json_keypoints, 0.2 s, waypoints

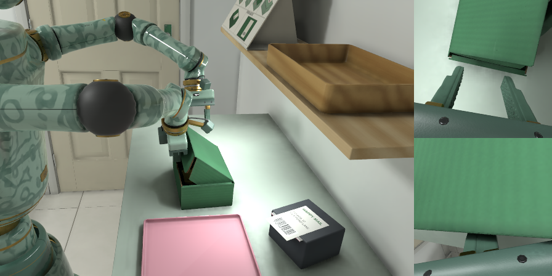R 519 -6 882, 4 37 -93, 6 -93 -37, 0. L 588 98 917, 3 -38 -93, -100 -5 -2, 54. Base. Camera 467 -878 1366, 14 89 -43, 99 -14 3
{"right": {"points": [513.9, -51.1, 993.7, 518.5, 2.8, 886.2, 519.8, -15.8, 878.8]}, "left": {"points": [583.8, 142.9, 1027.8, 551.1, 95.8, 916.1, 624.9, 99.6, 917.3]}, "base": [0.0, 0.0, 0.000]}

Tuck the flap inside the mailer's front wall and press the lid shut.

{"right": {"points": [515.7, -51.3, 985.8, 519.5, 2.5, 878.2, 520.7, -16.0, 870.8]}, "left": {"points": [590.8, 142.8, 1047.2, 578.0, 96.7, 935.9, 611.8, 98.4, 936.4]}}
